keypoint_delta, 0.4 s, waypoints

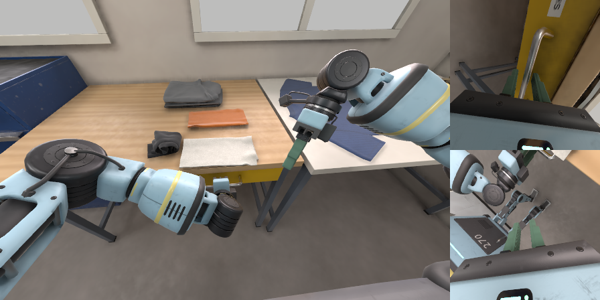R 157 283 232, -37 82 -44, 52 57 63, 20. L -18 497 298, -8 64 77, -5 -77 64, 29. Base. Head -6 46. Camera 1209, 0 72 70, 100 0 0

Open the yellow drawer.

L500500500500504496500495504 B500500500 E500499
